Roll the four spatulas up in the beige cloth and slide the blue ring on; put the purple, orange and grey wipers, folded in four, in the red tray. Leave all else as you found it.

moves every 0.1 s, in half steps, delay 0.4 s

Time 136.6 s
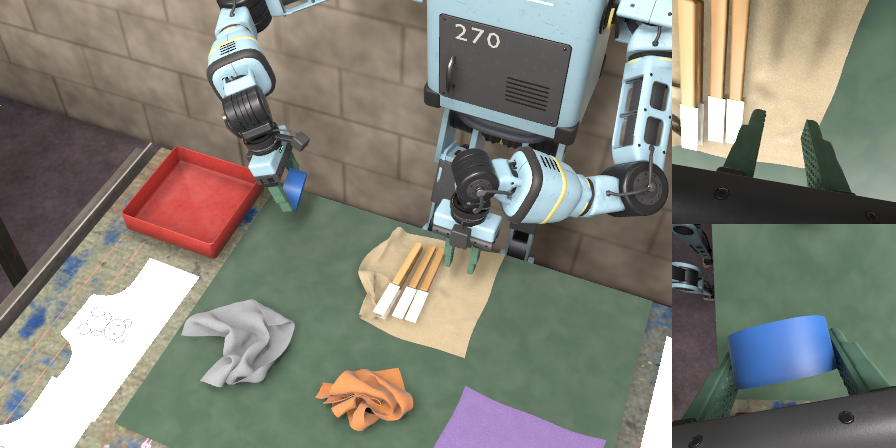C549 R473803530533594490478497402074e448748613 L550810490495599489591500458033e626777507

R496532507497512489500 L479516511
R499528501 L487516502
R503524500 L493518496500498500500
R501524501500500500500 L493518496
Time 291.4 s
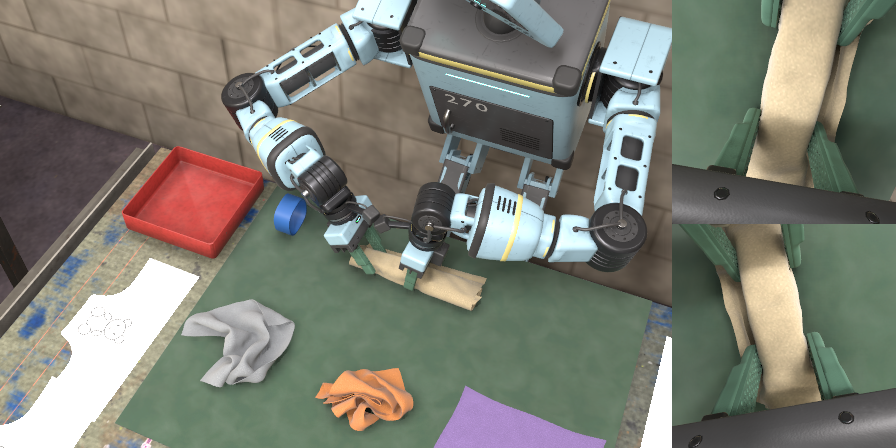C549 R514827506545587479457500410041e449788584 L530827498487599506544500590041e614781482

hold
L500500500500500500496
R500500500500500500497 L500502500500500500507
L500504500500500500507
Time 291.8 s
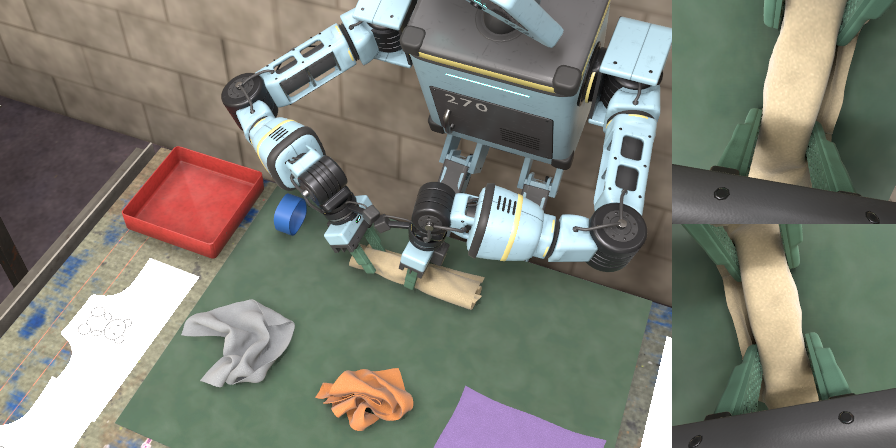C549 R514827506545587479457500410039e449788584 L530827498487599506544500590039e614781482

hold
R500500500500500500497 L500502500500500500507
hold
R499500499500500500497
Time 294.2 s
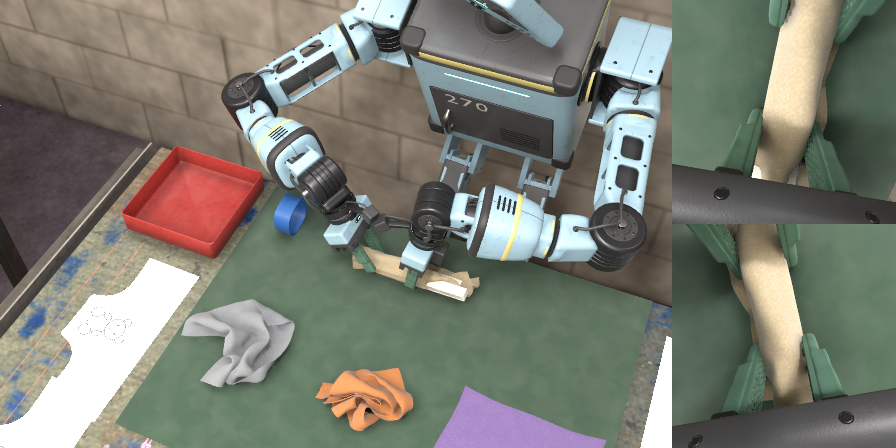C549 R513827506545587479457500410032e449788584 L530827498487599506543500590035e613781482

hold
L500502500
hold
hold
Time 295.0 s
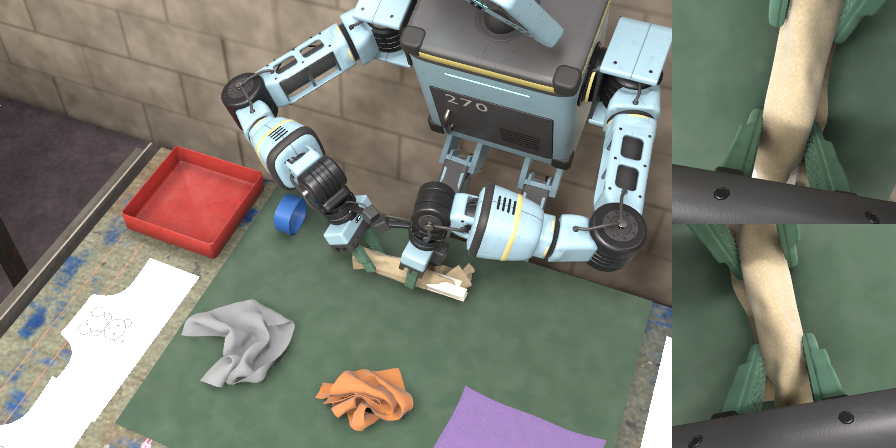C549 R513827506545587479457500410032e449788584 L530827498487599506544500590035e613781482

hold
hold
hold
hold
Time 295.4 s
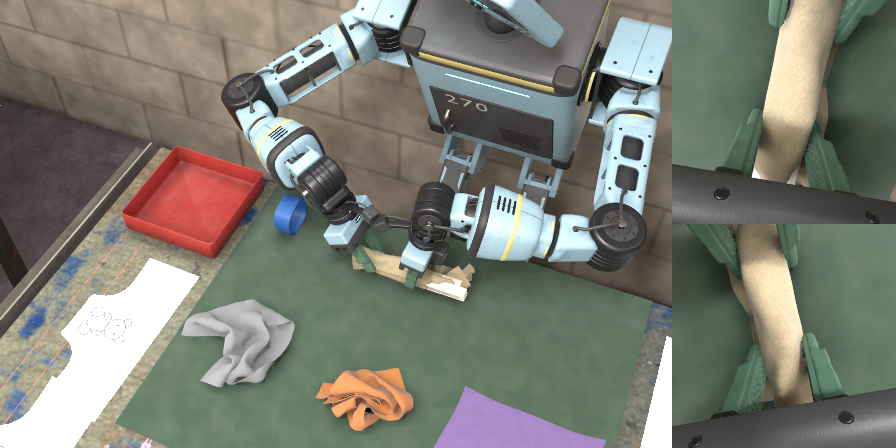C549 R513827506545587479457500410032e449788584 L530827498487599506544500590035e613781482

hold
hold
hold
hold
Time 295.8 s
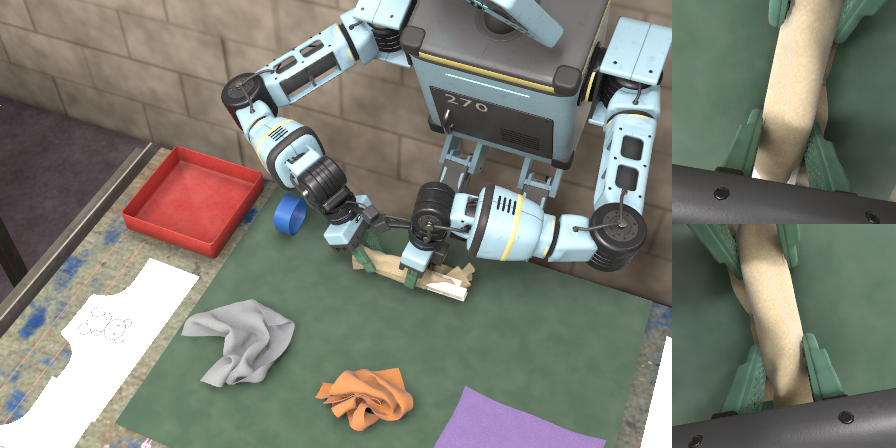C549 R513827506545587479457500410032e449788584 L530827498487599506544500590035e614781482

hold
hold
hold
hold
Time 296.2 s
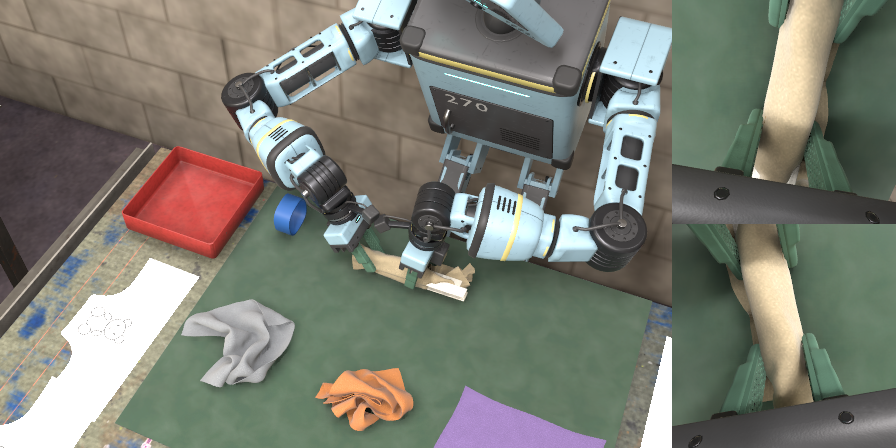C549 R513827506545587479457500410032e449788584 L530827498487599506544500590035e613781482

hold
hold
hold
hold
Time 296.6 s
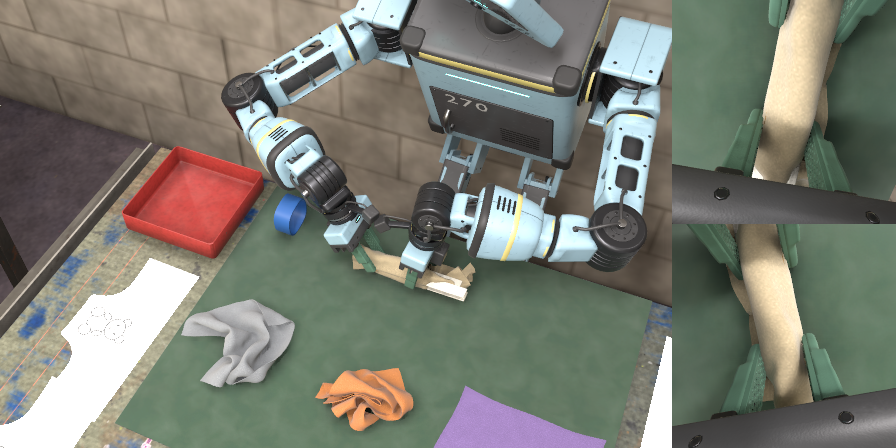C549 R513827506545587479457500410032e449788584 L530827498487599506543500590035e613781482

hold
hold
R501502499500500500526 L499502501500500500523
R501500499
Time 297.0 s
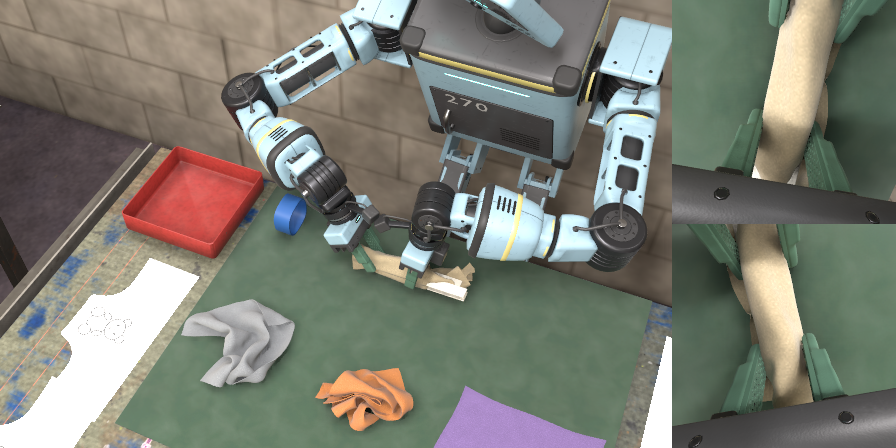C549 R513827506545587479457500410032e449788584 L530827498487599506544500590035e613781482

L500500500
hold
R500500500500500500512 L500498500500500500512
hold
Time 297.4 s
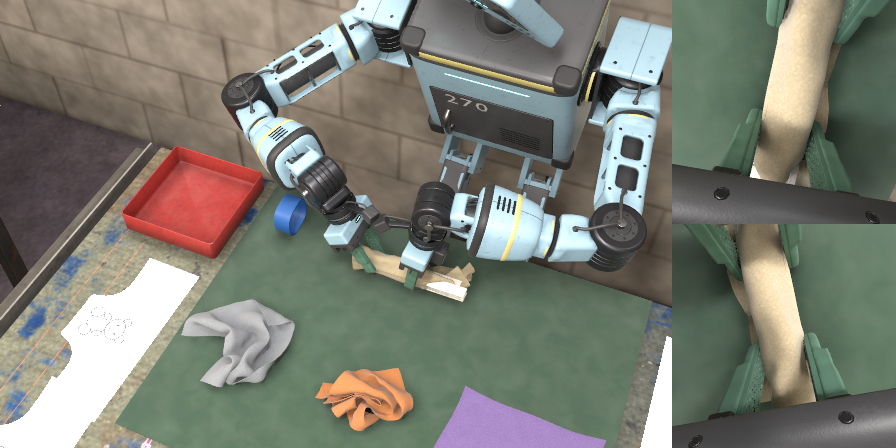C549 R514827506545587479457500410042e449788584 L530827498487599506543500590044e613781482

hold
hold
R500498500500500500505 L500498500500500500505
R500496500
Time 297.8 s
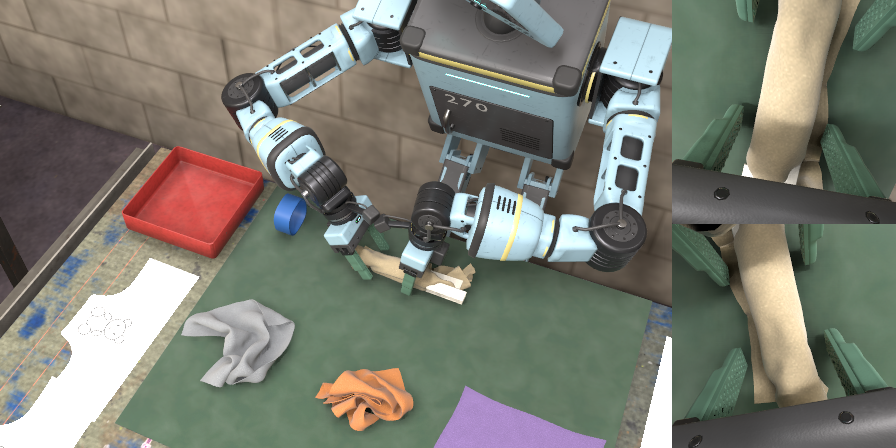C549 R514827506545587479457500410070e449788584 L530827498487599506544500590070e613781482

R500496500 L500496500
hold
hold
R499496501 L501498499
R494482503 L506482497
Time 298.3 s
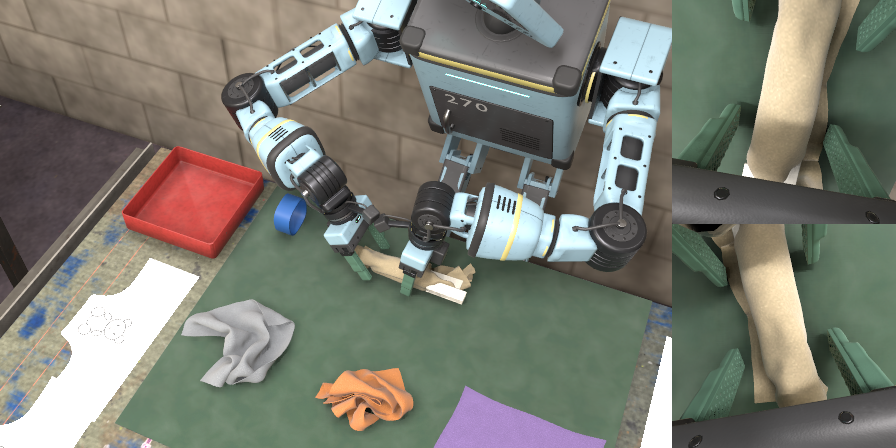C549 R514826506545587479457500410075e449788584 L530826498487599506544500590075e613781482

R490466505 L510462495
R489458506 L512454493
R489460506 L517456491
R485464508 L525462488501500501500
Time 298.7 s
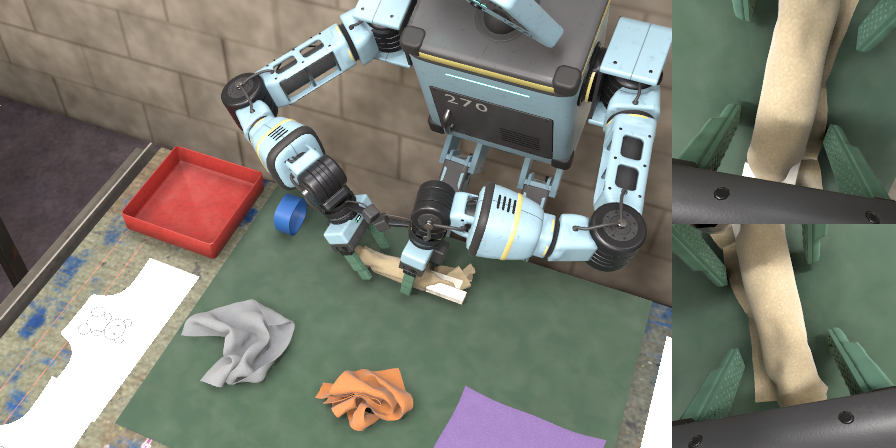C549 R513826506545587479457500410075e449788584 L530826498487599506544500590075e613780482

R479472511e489478515 L538468483502500504500
R478474512 L543470480503500506500
R478474512 L545470479503500506500
R476474511 L543472477503500506500
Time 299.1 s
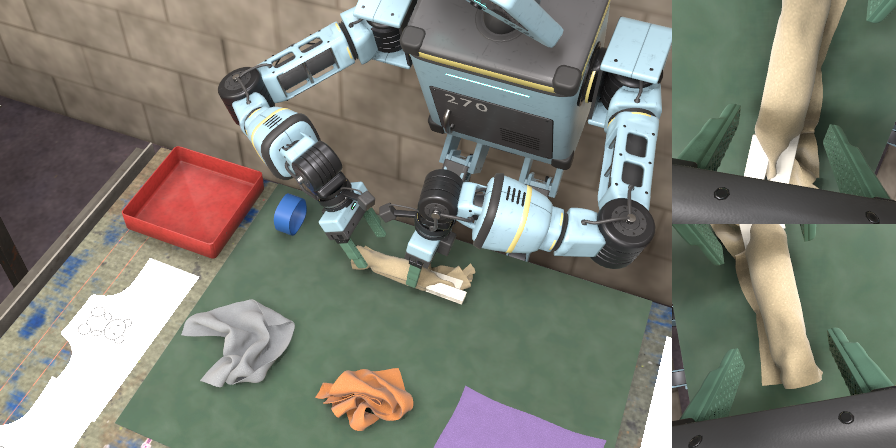C549 R511819507545587479457500410075e447784585 L533818496487599506543500590075e616776481

R478476509 L539474479503500506500
R486486506 L524484489
L508496497
hold
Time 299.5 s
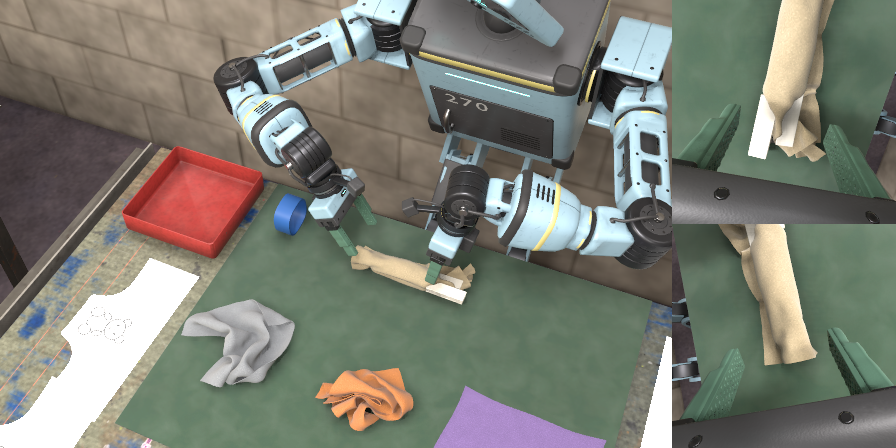C549 R506811510545587479457500410075e445780588 L542810492483598508543500590075e626774478

R500500500
hold
hold
hold
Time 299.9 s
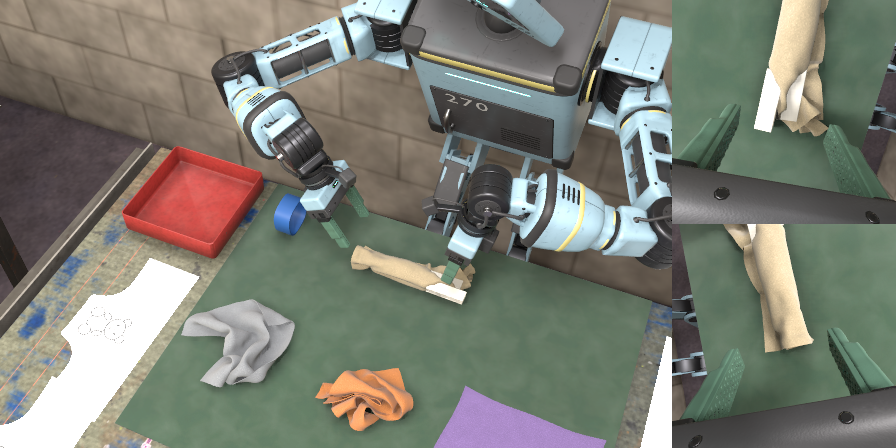C549 R503808511545587479457500410075e444778590 L548806489481598509544500590075e633773478

hold
R501498499
hold
R500500500
hold
R511502494499500499496 L507504496502500504479
R533504482498500496500 L521514487507500512500
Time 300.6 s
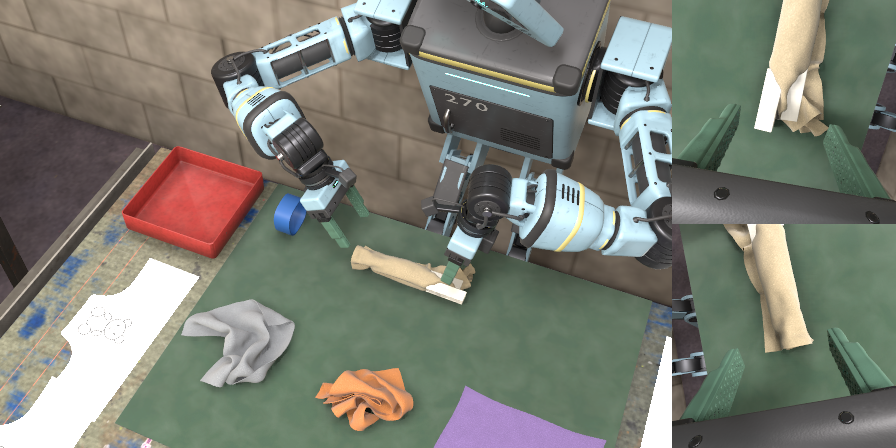C549 R503808511545587479457500410075e444778590 L548806489481598509543500590075e633773478

R550508473497500494492 L533522479511500521468
R556508470496500493500 L537524478512500522500e582528511
R554508471497500492496 L536522479511500521472
R553508473498500493500 L533520479509500522500
R554512471498500496500e523510461 L526524484508500518500
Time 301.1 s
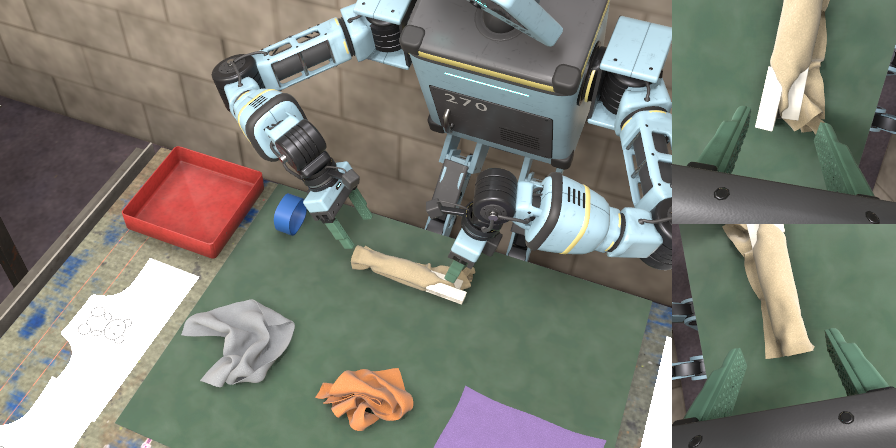C549 R505808510546586478457500410071e445779588 L549807489479597510544500590058e637775478

R560522471e525510458 L514532491
R561528470499500499500 L501534499501500501500
R561530470 L499534501
R561528470 L500532500
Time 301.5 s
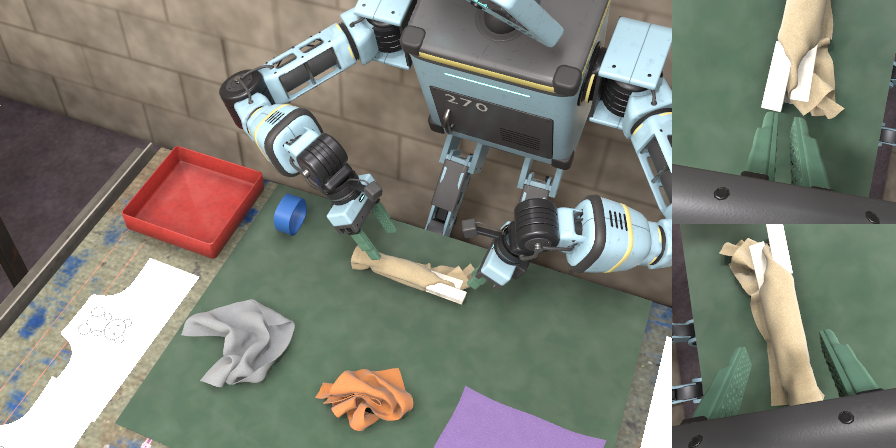C549 R519810503551583476457501410062e449783579 L558812483461590519544500590011e654781482

R561528470 L500534500
R547522476 L500526500
R520510491
L500502500
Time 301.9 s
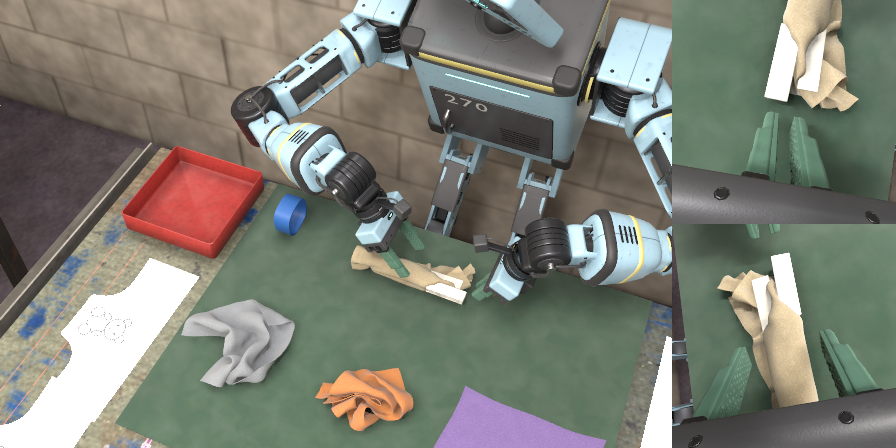C549 R531815497552582476457501410062e456786569 L559819482458588521544500590011e658785484

hold
hold
hold
R501510499 L499502501
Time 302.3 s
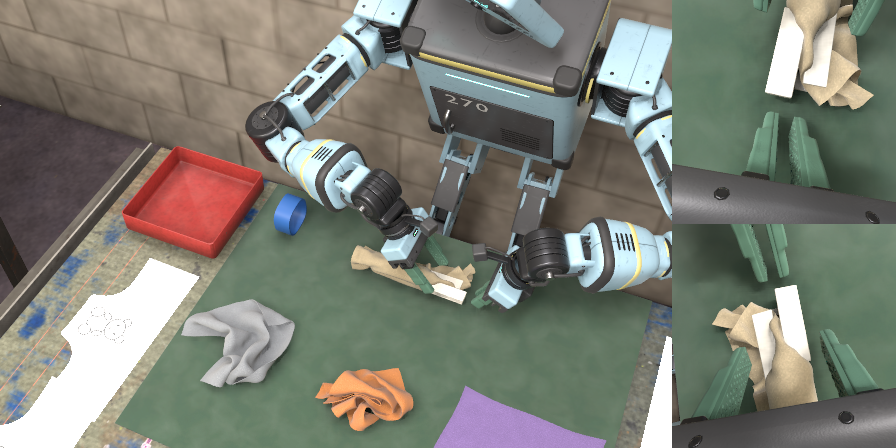C549 R542820492552582476457500410062e463789562 L559825482458588521544500590011e658788484

R503520497 L497504503
R504524498 L496504502
R504522498 L496504502
R504518498 L496504502
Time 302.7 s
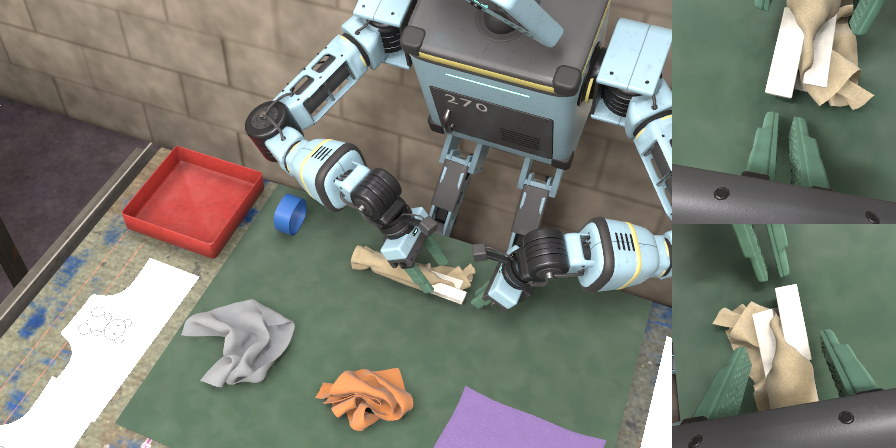C549 R542820492552582476457500410062e463789563 L559825482458588520544500590011e658788484

R501514499 L496504502
R500512500 L496504502
R500512500 L497504503
hold
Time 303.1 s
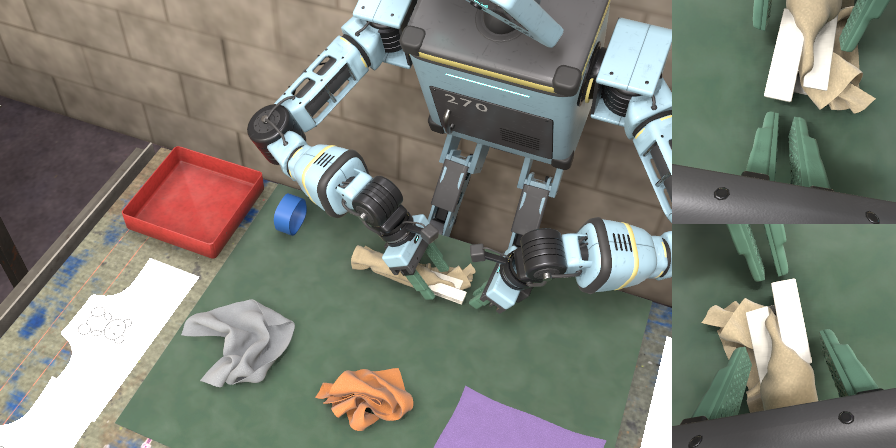C549 R543825491552582476457500410062e464792563 L559826482458588520544500590011e658788484

L500500500
hold
hold
L494500503
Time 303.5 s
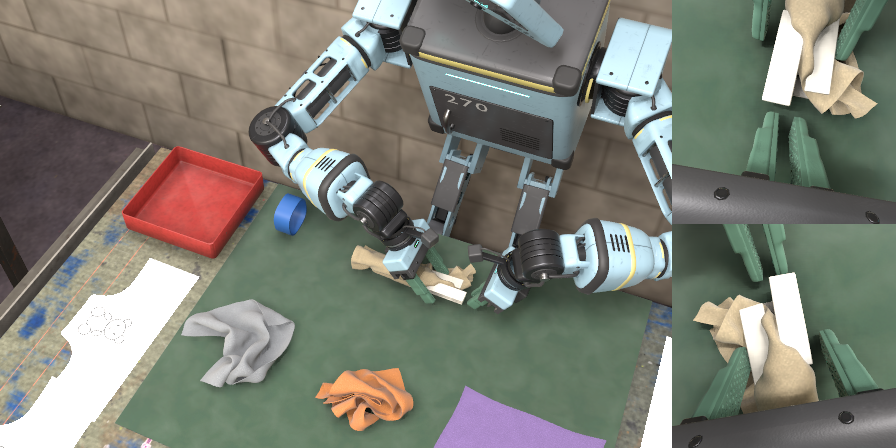C549 R543828491552582476457500410062e464793563 L558827483458588520544500590011e657789484

L490500505
L487500505
L486500506
L488500507
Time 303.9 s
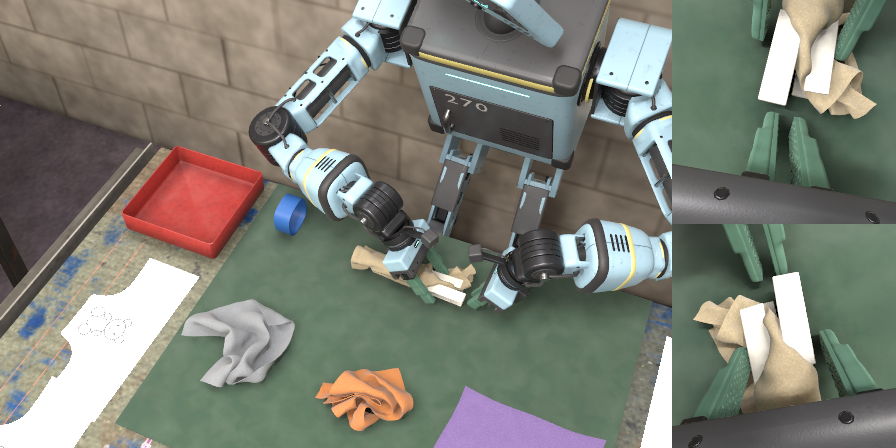C549 R543828491552582476457500410062e464793563 L558827483458588520544500590011e657789484

L489500506
L487500505
L486500506
L488500507
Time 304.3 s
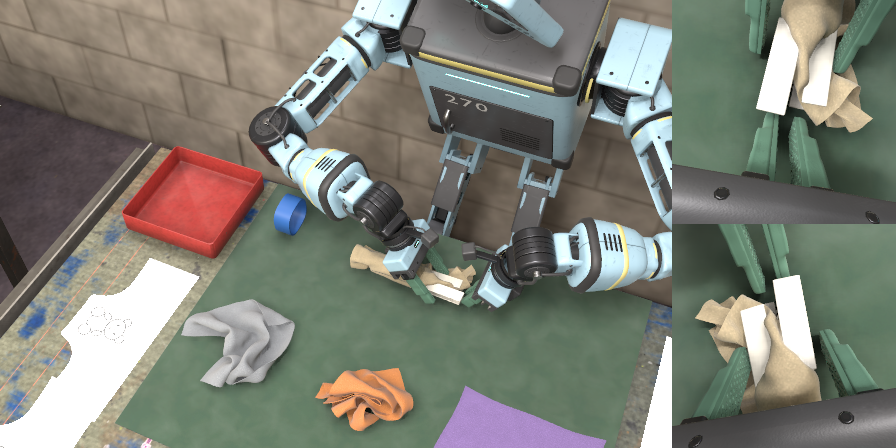C549 R543828491552582476457500410062e464793563 L555827484458588520544500590011e654789484

L489500506
L487500505
L486500506
L488500507
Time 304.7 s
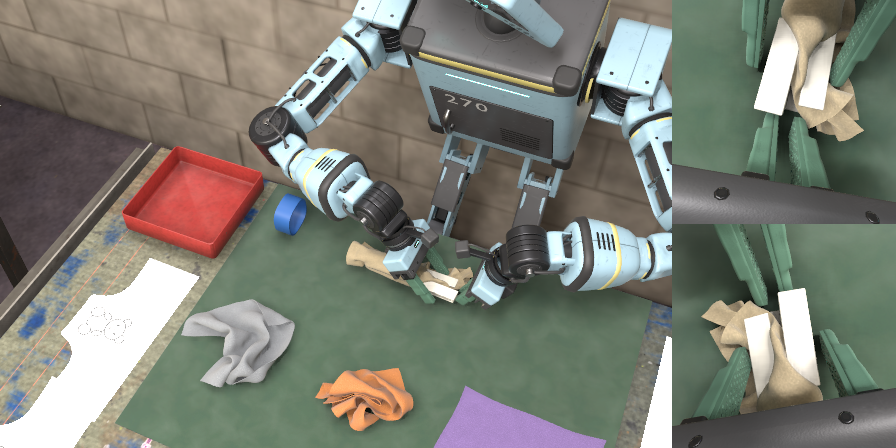C549 R543828491552582476457500410062e464793563 L552827485458588521544500590011e652790484

L489500506e490494496
hold
hold
hold
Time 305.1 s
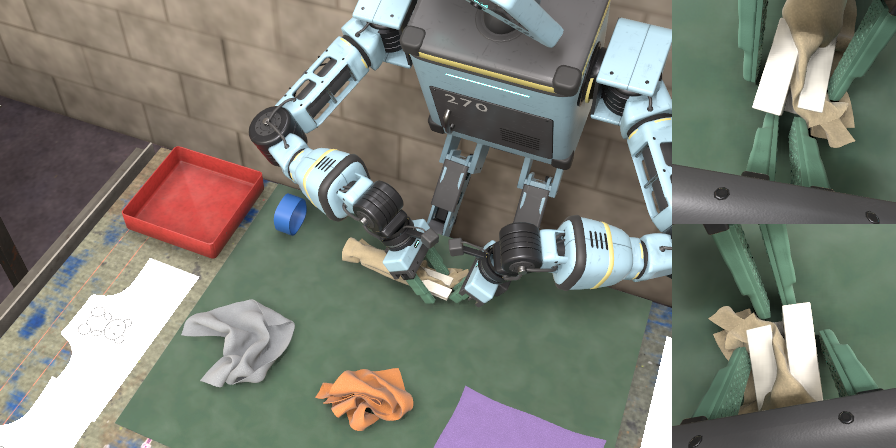C549 R543828491552582476457500410062e464793563 L549827487458588520544500590011e649790483

R501504499
R500506500 L499500501
hold
hold
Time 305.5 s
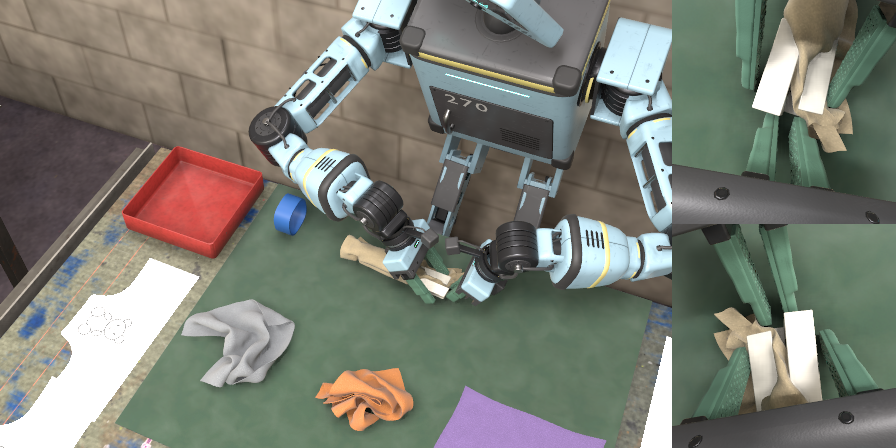C549 R543828491552582476457500410062e464793563 L548827487458588520544500590011e648789483

hold
R500504500 L496500502
L492500503
L490500505
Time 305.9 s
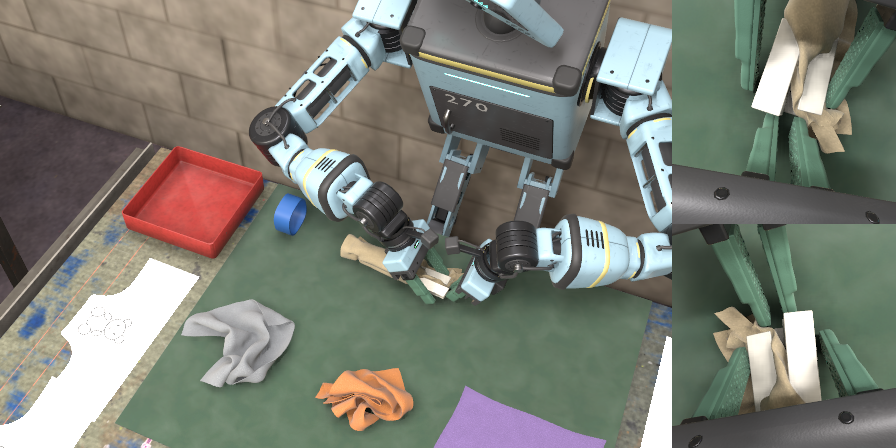C549 R543828491552582476457500410062e464793563 L548827487458588520544500590011e648790483

L492500503
L492500503
L490500505
L489500506
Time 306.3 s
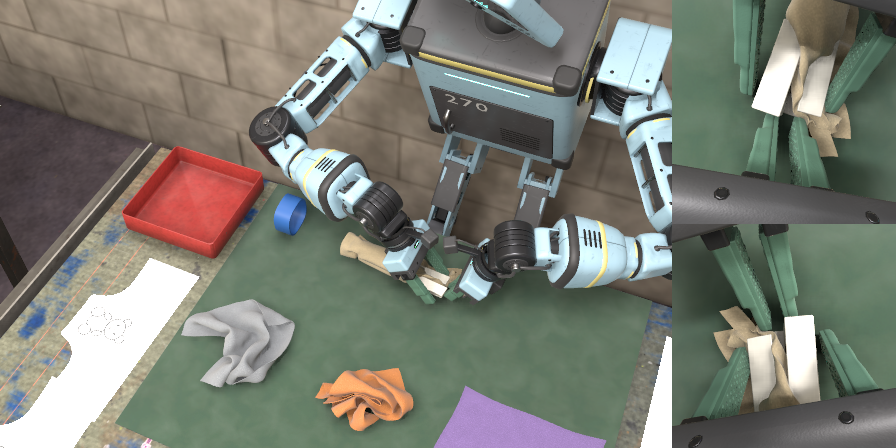C549 R543828491552582476457500410062e464793563 L547827488458588521544500590011e647790483

L490500505
L490500505
L490500505
hold
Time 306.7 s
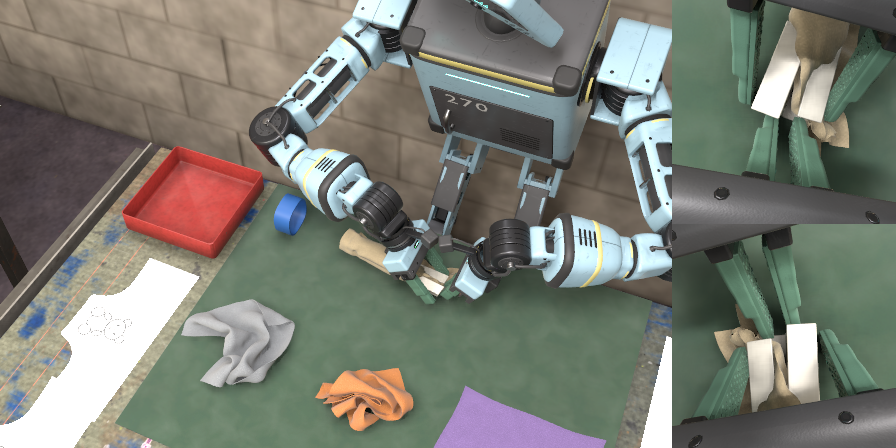C549 R543828491552582476457500410062e464793563 L545827489458588520543500590011e645790482

hold
hold
hold
hold
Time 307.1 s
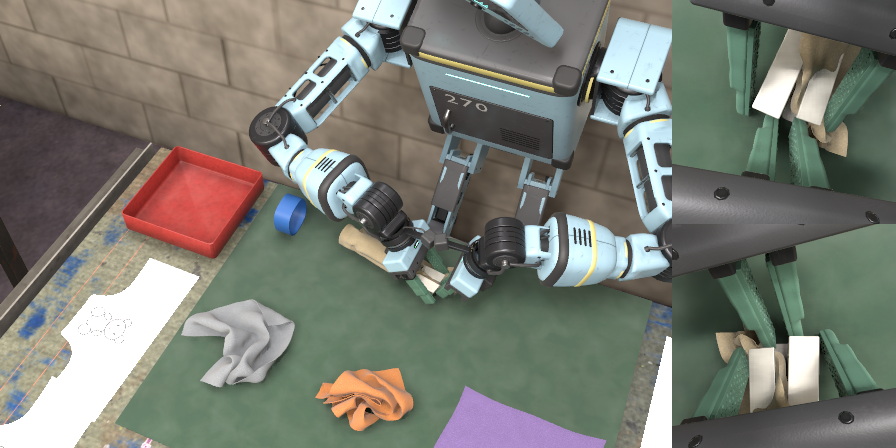C549 R543828491552582476457500410062e464793563 L543827489458588520544500590011e643790482

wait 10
L497500503501500501500
L494500503
L493500504502500504500
L493500504
L493500504502500504500
L490500505
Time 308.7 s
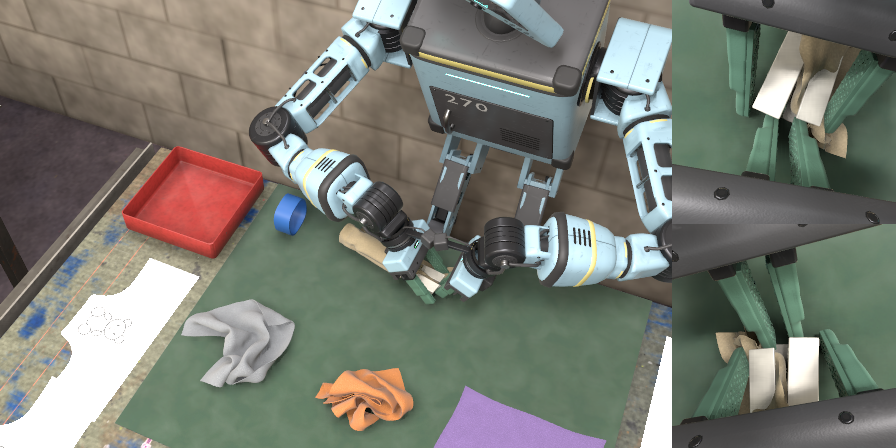C549 R543828491552582476457500410063e464793563 L543827490457588521543500590011e643790482

L492502503503500503500
L493502504503500503500
hold
hold
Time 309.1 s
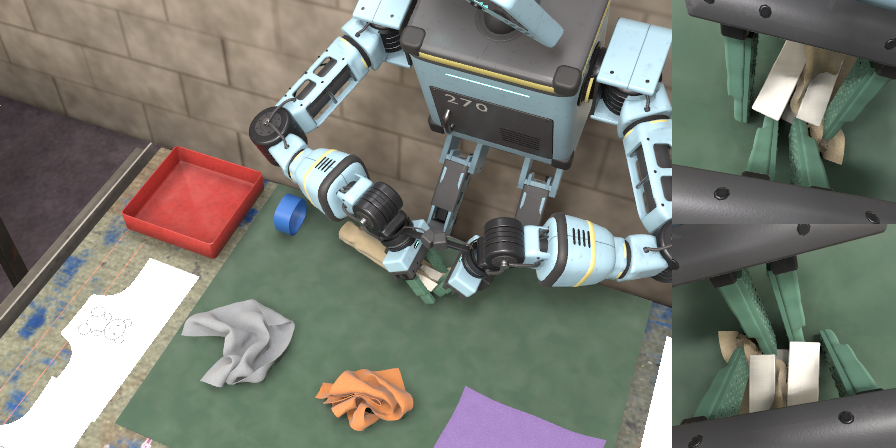C549 R543828491552582476457500409063e464793563 L542826490455587521543500590011e643791483

hold
hold
hold
hold
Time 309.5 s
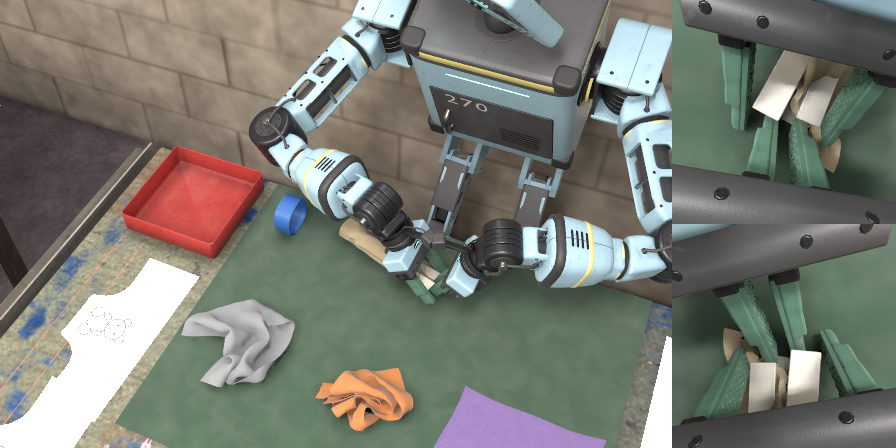C549 R543828491552582476457500410063e464793563 L541827491454586522543500590011e643792483

hold
L499500499
hold
hold
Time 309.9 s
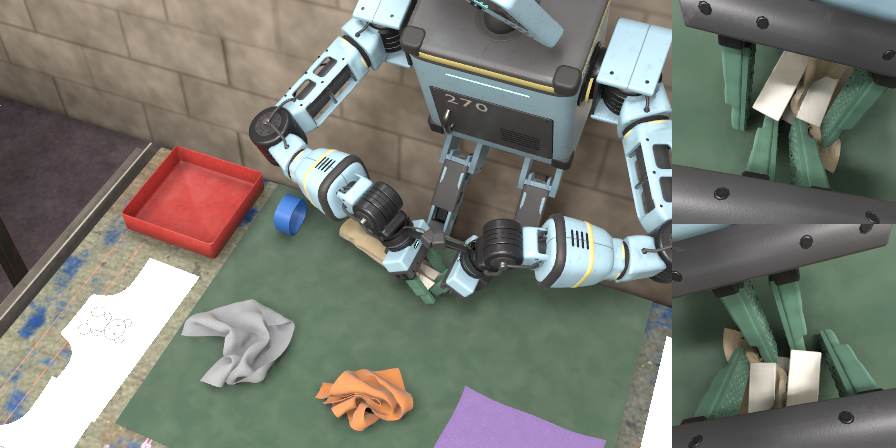C549 R543828491552582476457500410063e464793563 L541827491454586522543500590011e643792483

L500500500
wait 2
R500498500 L506498497
R500492500e497488497 L511496494
R501486499 L514494494499500499500
R500484500 L514492494498500496500
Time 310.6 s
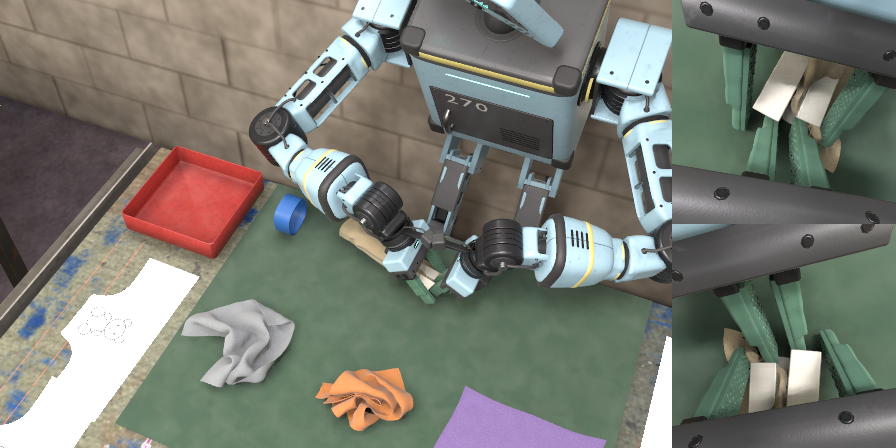C549 R543828491552582476457500410062e464793563 L541827491454586522543500590011e642792483

R490470507 L515476495497500492500
R478452512 L517458497493500488500
R472444515 L518448498491500483500
R472448518500500500497 L517448499494500483508
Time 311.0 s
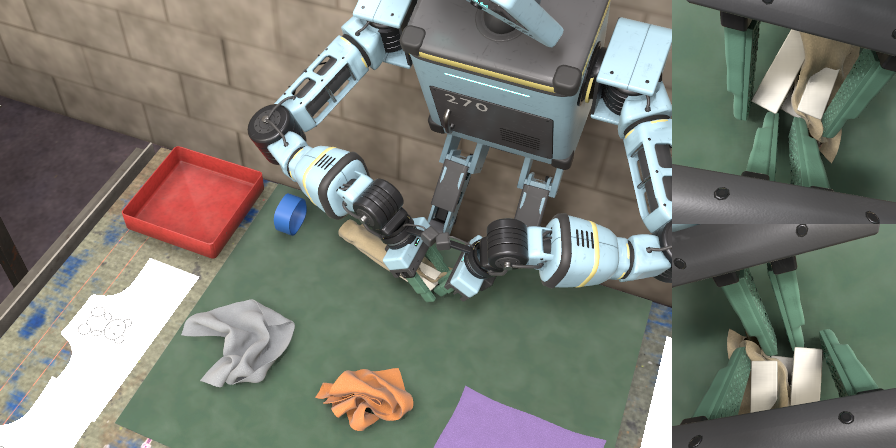C549 R543826491552582476457500410062e464791563 L543826490455586522543500590011e644791483

R461462527501504501500 L511462500494502486500
R446482537504508504500 L504478501494502489508
R438490543503508506500 L501486501495500490500
R436492545503508506496 L500486500495500490507
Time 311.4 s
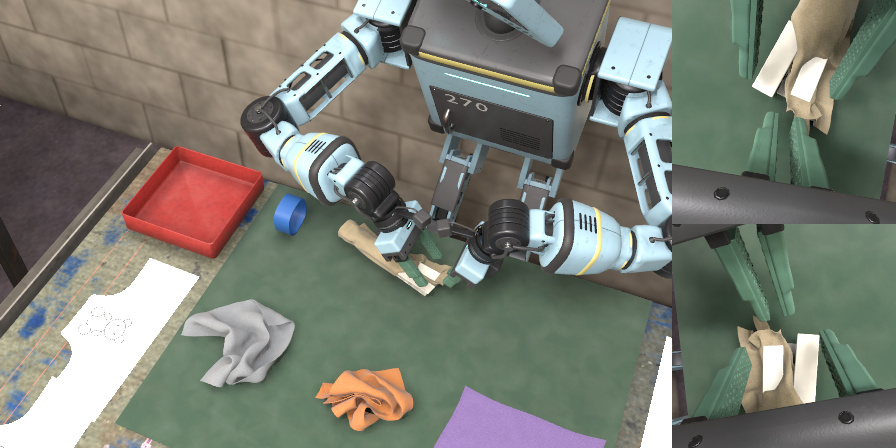C549 R538816494552582475457500410062e461787565 L547816489463591517543500590013e643785481

R438492546504508507500e462480558 L500488503495500490500
R438492546504508507497e465476558 L500488503495500490508
R436492545503510506500 L501488501495500490500
R436492545504510504500 L501486501494500489508
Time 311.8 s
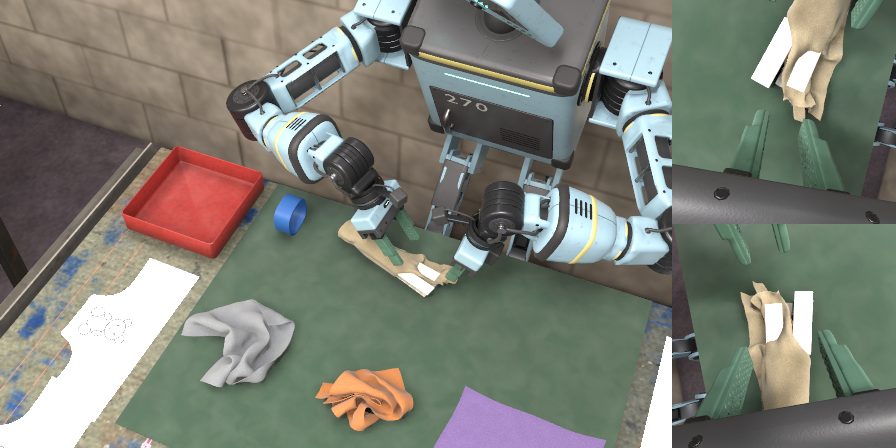C549 R526811502548584474452500412055e453784573 L548811489471595514544500590034e639780479

R438492543504508504500 L501486501494500489500
R442490542503508506500 L500488500495500490500
R463494528 L500492500
R488498510501500501497 Le499490499
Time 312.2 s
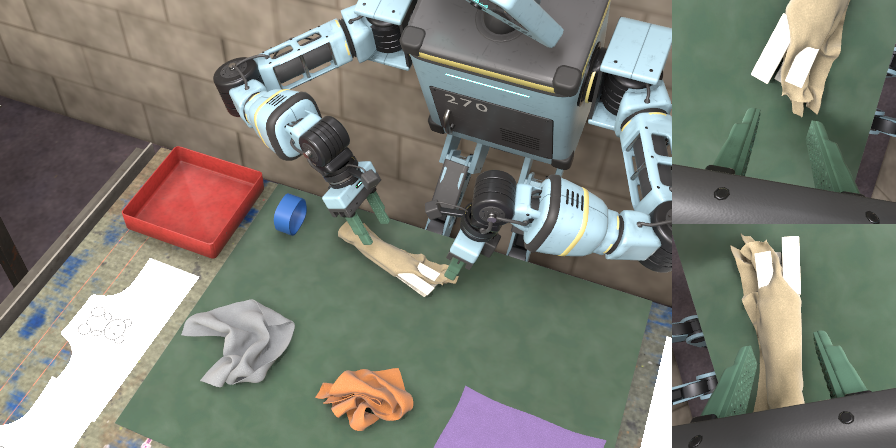C549 R512809512542587473445500416052e445780587 L548808490479597510544500590049e635776478

R500502500501500501497
hold
hold
hold
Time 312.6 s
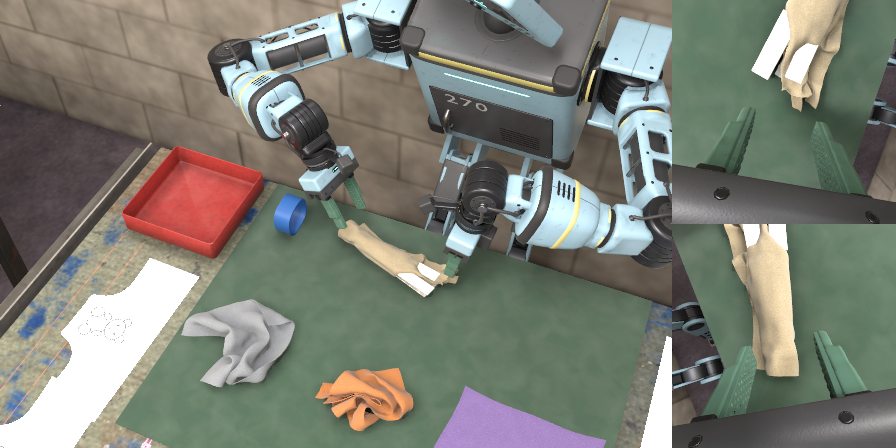C549 R502808520538588472442500419052e441777599 L548806490484598508544500590050e631773478

R497506509504502504496
R495512517509506508491
R495514520509508511500
R494514521510508512495
R495514523510508512500
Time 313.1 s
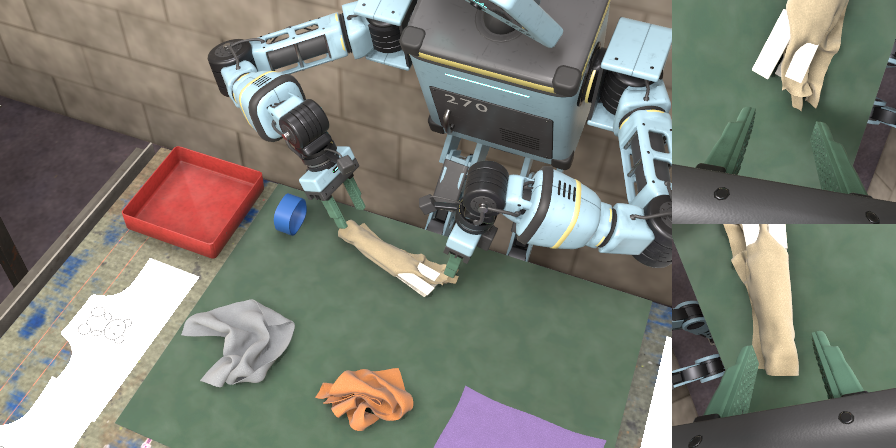C549 R502808520538588473442500419049e441777599 L548806490484598508544500590050e632772478

R496514521509508511495
R496514521509508511500
R495514520509508511500
R496508513507504507500
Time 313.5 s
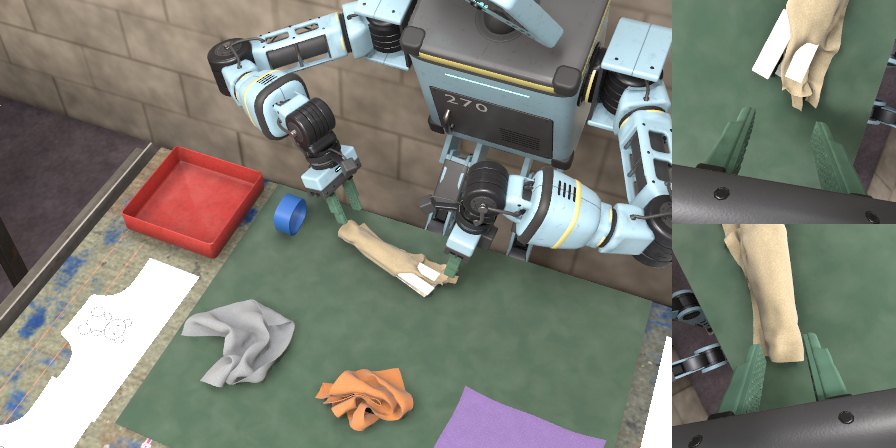C549 R501811524530593477437501422035e441776599 L548806490484598508544500590050e632772478

hold
R500500500500500500500
hold
R503502500501500501497
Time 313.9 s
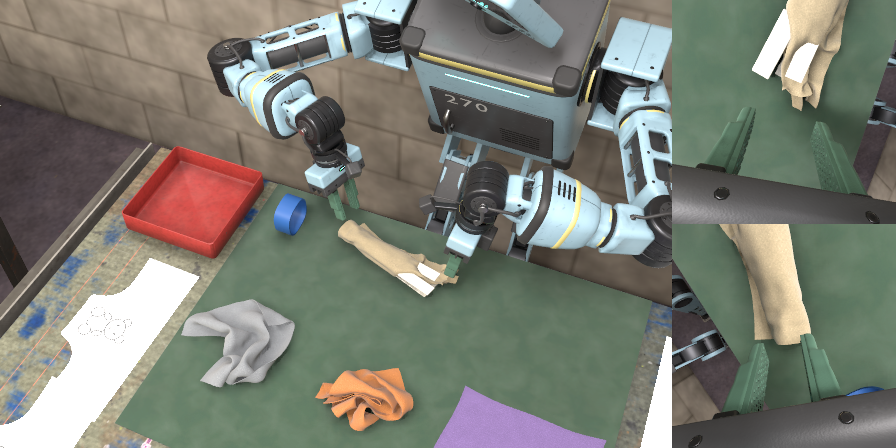C549 R499814529520596482432500426030e441776598 L548806490484598508544500590050e632772478

R510510501507504507500
R517518502513508512496e510500460
R520522505516510515500e515498449
R520522505518510516497
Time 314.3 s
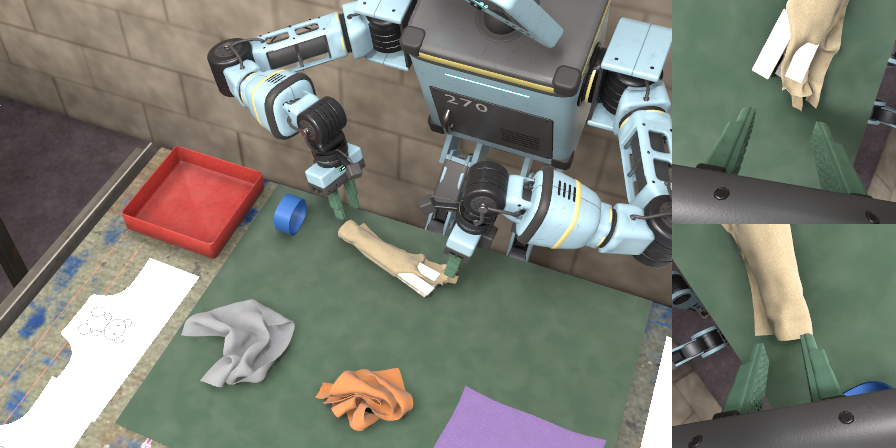C549 R499814529519597483432500427029e441776598 L548806490484598508544500590050e632772478

R520524505518510516500
R520522505515510514500
R514524502509506508500
R506526500
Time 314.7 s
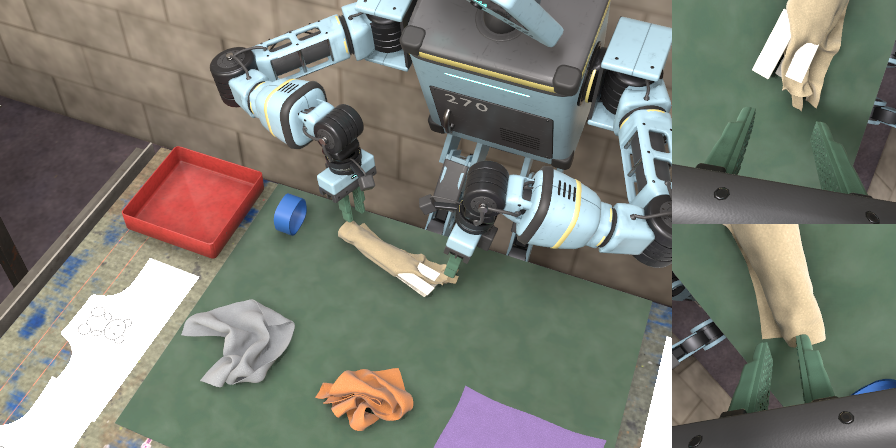C549 R503818530509599492428501431020e443776590 L548806490484598508544500590050e632772478

R501528499
R501526499500500500500
R500518497
R500512500
